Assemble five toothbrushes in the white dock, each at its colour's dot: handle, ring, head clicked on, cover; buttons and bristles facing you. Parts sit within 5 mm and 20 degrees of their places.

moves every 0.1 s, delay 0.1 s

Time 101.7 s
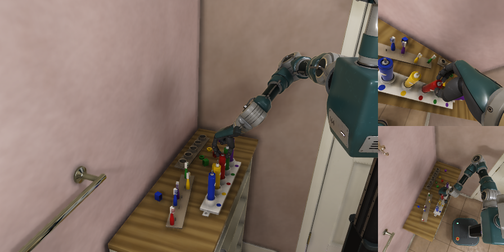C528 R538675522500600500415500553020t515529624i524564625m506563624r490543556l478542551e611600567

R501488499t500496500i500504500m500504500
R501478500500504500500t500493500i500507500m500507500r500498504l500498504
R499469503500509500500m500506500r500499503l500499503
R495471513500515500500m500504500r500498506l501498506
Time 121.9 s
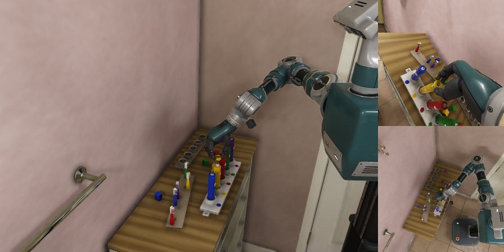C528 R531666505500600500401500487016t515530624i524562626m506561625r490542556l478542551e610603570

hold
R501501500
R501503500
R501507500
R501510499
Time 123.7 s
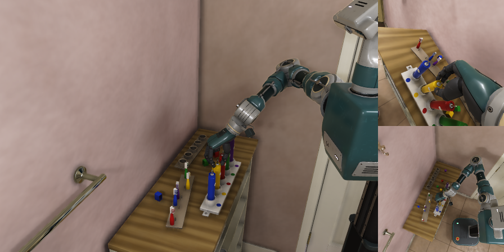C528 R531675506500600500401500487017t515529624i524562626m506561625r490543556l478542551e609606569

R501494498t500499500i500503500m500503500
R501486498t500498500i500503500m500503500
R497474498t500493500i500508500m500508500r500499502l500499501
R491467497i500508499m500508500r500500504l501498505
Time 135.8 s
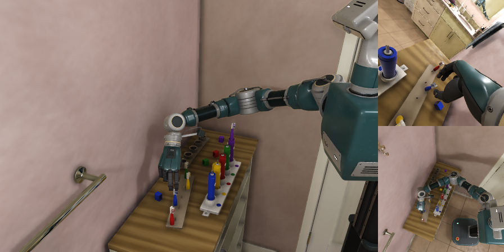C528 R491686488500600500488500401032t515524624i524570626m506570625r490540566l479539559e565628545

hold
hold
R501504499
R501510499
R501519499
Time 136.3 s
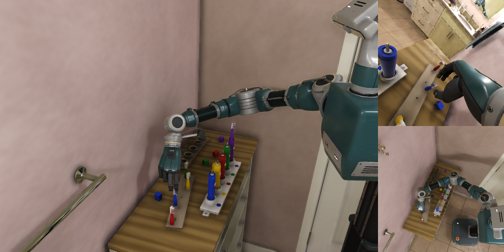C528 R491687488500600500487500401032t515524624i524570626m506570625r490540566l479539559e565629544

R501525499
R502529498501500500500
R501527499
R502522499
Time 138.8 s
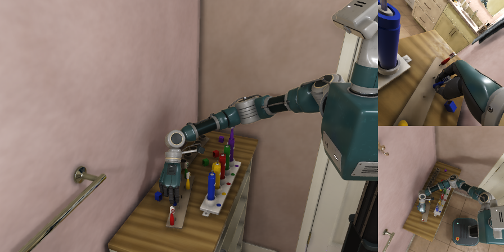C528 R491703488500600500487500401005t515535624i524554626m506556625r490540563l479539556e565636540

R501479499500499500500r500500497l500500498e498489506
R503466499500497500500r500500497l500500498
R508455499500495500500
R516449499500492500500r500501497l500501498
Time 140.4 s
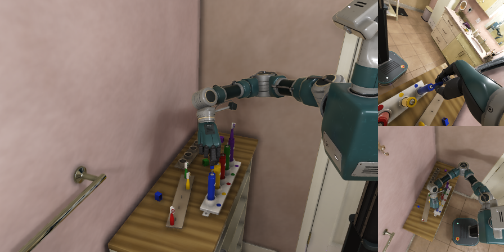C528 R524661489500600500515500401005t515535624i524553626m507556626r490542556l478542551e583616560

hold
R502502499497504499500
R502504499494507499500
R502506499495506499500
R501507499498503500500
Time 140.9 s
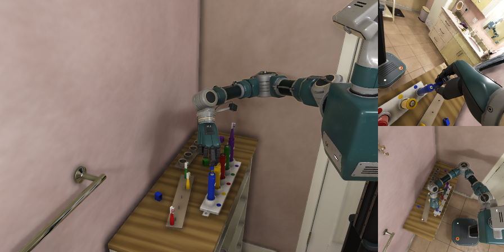C528 R525662489501600496510496401005t515535624i524553626m507556626r490542556l478542551e585617561

R501509498t504519493m498489494r499501500
R501509498
R501510499
R501512499
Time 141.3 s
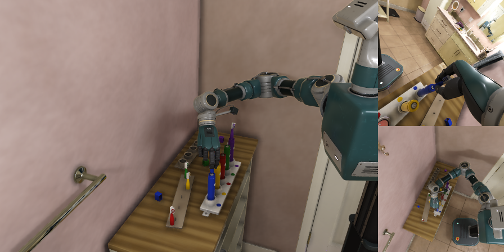C528 R525665489501600494507494400004t516535624i524553626m506556625r490543556l478542551e586617561

R501512499
R501510499
R502513499
R501514499t500519493m500491496
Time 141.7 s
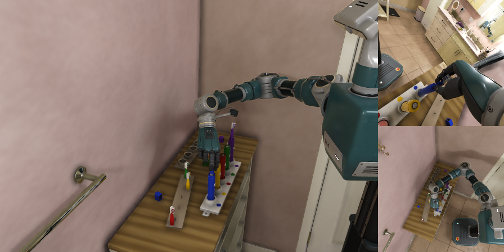C528 R525667489500600494507494400004t517535624i524554626m506555624r490543556l478542551e586618561

R501514500
hold
hold
R502505499501494499500
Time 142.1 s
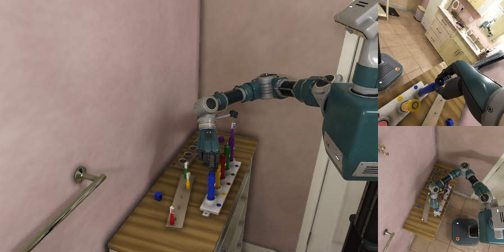C528 R524668489500600494507494400004t518535624i524554626m506555625r490543556l478542551e586619561

R501501499501490499500
R500500498500492499500
hold
hold
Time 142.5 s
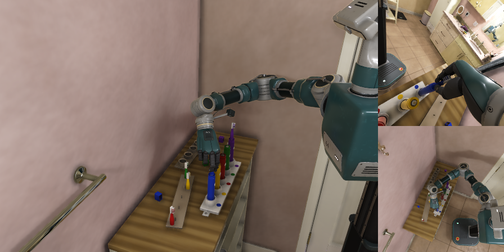C528 R524668489502600494516494401004t518535624i524554626m506556625r490543556l478542551e583620560

hold
hold
Rt500516495i497490496m499492496
R500500498t500507498i499496498m500496498
Rt500499500i500501500m500501500
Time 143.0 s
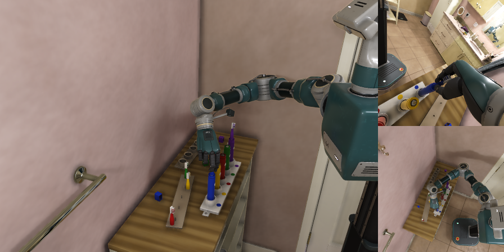C528 R524668489502600494516494402004t517535624i524554626m506556625r490543556l478542551e583620560

R500499499t500499500i500501500
R501494499t500498500i500501500m500502500
R501487499t500498500i500502500m500503500
R502473498t500496500i499504500m500505500e499488503
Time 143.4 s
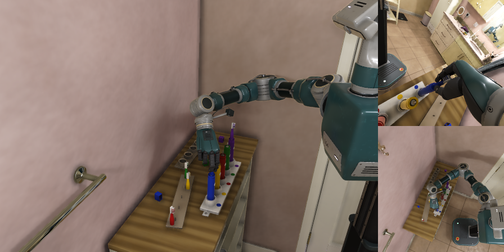C528 R524667489502600494516494402008t518533624i525556626m506557625r490543556l478542551e583619560

R501464499t499490500i499513499m500510500r500500503l500499501
R495465500501505500500t498486500i499516499m500514500r500499504l501498505
R487477501501510500500t498489500r500498507l501498504
R475501504501515500500t499496500r500499504l501498506
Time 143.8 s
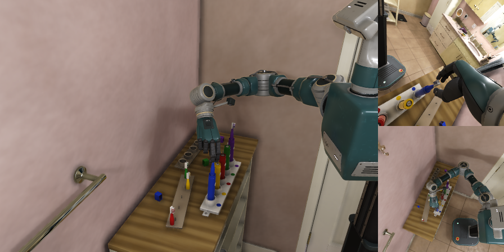C528 R523655489501600494514494401028t517524624i524567626m506567625r490543558l478541552e582615561

R466522506501517500500t499500500r500500503
R462536507502518499500r500500502l500500504
R461538507502518500500r500500502l500500502
R462539507502518500500
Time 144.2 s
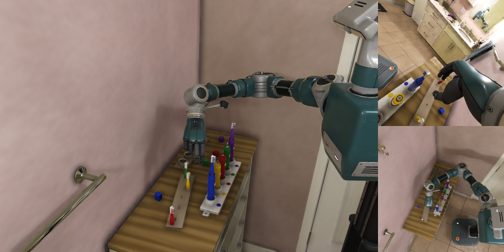C528 R511661491501600495492496400038t515520624i523574625m506574625r490541563l478539558e579617558

R462539507502518500500r500499501
R462539507501518501500r500499501e484513486
R462539507501518501500
R462538507502518501500
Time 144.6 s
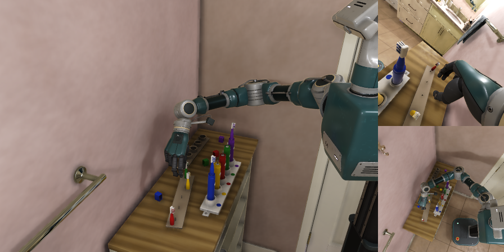C528 R497674494502600497470498405038t515520624i523574625m506574625r490541565l478539559e573623553

R463538506502517501500r500500501
R466537506502515501500
R473534505502513501500
R483527503502509501500
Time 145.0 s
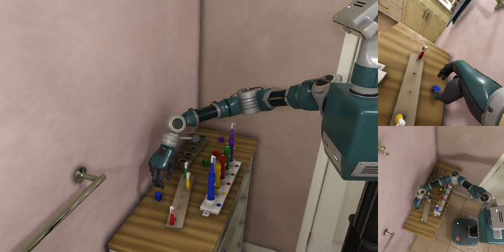C528 R479692497501600498446499416038t515520624i523574625m506574625r490540566l478539559e566629545

R492518500501505501500
R498508499501502501500
hold
hold
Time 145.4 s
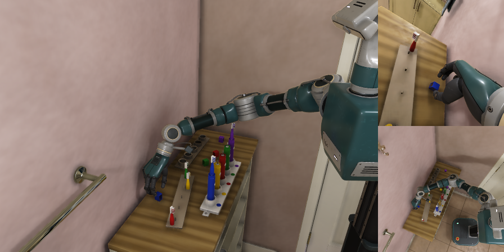C528 R474700498500600500439500421038t515520624i523574625m506574625r490540566l478539559e563633541

R501505500t500502500i500498500m500498500
R501512500t500504500
R501515499500501500500t500501500
R501513498t500505499i500497499m500497499r500500499
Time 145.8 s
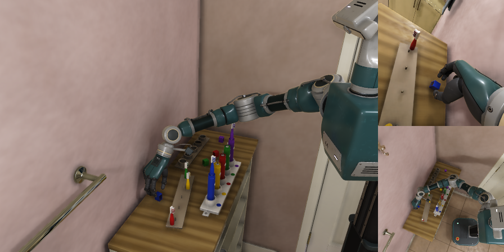C528 R474702499500600500439500421035t515522624i523572625m506572625r490540566l478539559e563634540

R501508499t500499500i500499500m501500500r501500500
Rr500499500
Rt500498501i500501501m500501501r500500501
hold
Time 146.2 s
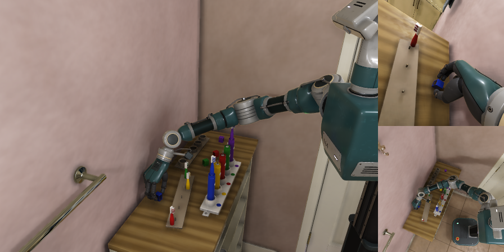C528 R474706499500600500438500422033t515523624i523571625m507571625r490540566l478539559e563636538

Rt500502500i500497500m500497500
Rt500505500i500494500m500494500
Rt500505500i500494500
Rt500505500i500494500m500494500
Rt500504500i500494500m500494500
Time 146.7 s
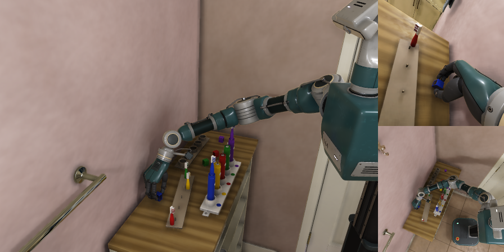C528 R474706499500600500438500422025t515526624i523566626m506567626r490540567l478539559e563636538

Rt500504500i500494500m500494500
Rt500504500i500494500m500494500
Rt500501499i500498499m500499499r500500499
Rt501511497i499495498m499496498r500500498l501500499
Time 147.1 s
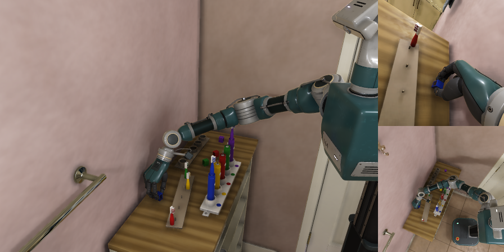C528 R474706499500600500438500422017t515529625i524560626m507561626r490540567l478539559e563636538

Rt502521493i499491496m499492495r500500497l501500497
R501498499t503526490i498488495m499488494r500500497
R501493499t502525491r500500497l501500497
R502486498i498487495r500500497
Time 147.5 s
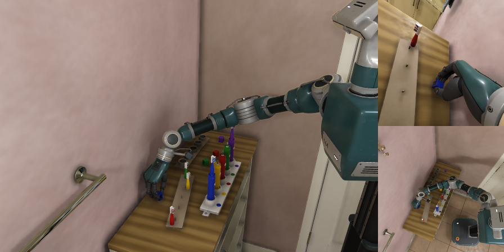C528 R474706499500600500438500422014t515531624i524560625m506560625r490540564l479539557e563636538

R507475497500499500500r500500497l501501498e504487512
R514465496500498500500r500500497l500501498e508483518
R521456495500498500500e513479523
R526453494500498500500t503525491r500501497l500500498
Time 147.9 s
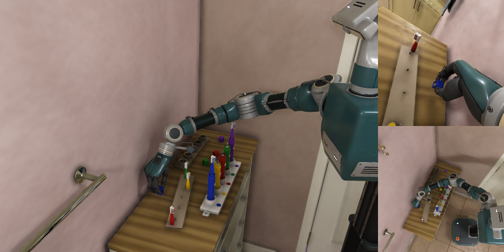C528 R475699498500600500439500421014t515531624i524559625m506560625r490540561l479540555e565631543

R528452493500497500500
R529453493500497500500
R529453493500497499500r500501498l500501499
R530453493500497499500
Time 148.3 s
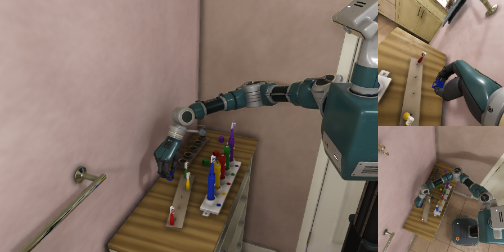C528 R486681496499600500441500419014t515531624i525559625m506560625r490541558l479540552e572623553

R529453492
R529453492500497500500r499501499l500501499
R530454492e514479512
R532456492499497499500
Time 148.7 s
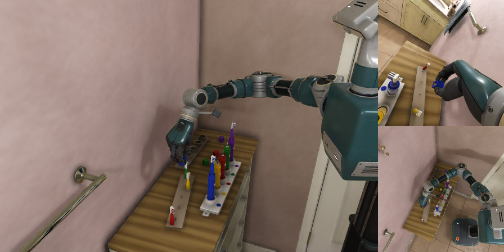C528 R499660494499600501445500417014t515531624i525559625m506560625r490542556l478541551e579615559

R538462491499497499500
R543471490500497499500
R544488490500497500500
R540503491
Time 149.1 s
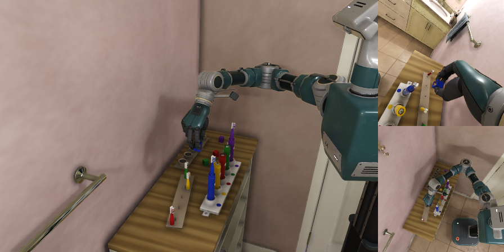C528 R513644491500600500448500415014t515531624i525559625m506560625r490542556l478542551e586608564

R527511493500498499500
R514512496
R504508497
hold
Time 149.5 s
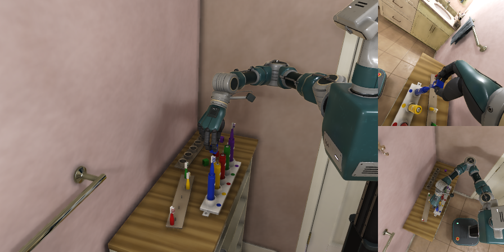C528 R525647489500600500450500413014t515531624i525559625m506560625r490542556l478542551e594607566

hold
hold
R501501498500504500500
R500504498500507500500
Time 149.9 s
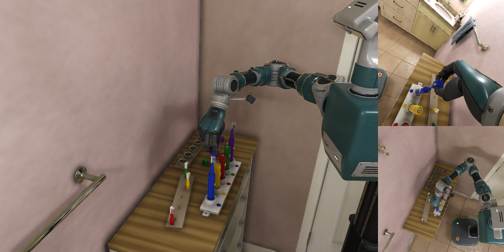C528 R525648489500600500450500413014t515531624i525559625m506560625r490542556l478542551e594607566

R500506498500506500500
R500508499
R501509499500498501500
R501511499500495501500
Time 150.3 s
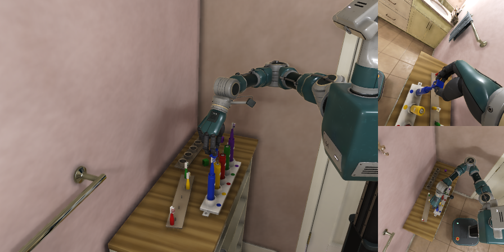C528 R525650488500600500444500417014t515531624i525559625m506560625r490542556l478542551e594607566

R501513499500493500500
R501514499500493500500
R501513498500495500500
R502511498
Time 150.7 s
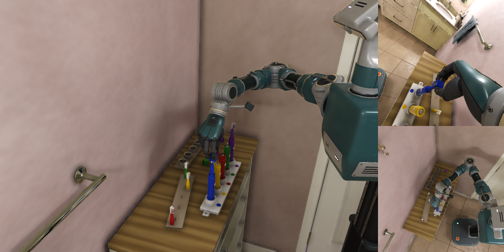C528 R525655488499600500452499412014t515531624i525559625m506560625r490542556l478542551e594609566

R502507499
Rt504525491i497486495m500489496r500501500
R501503499
hold
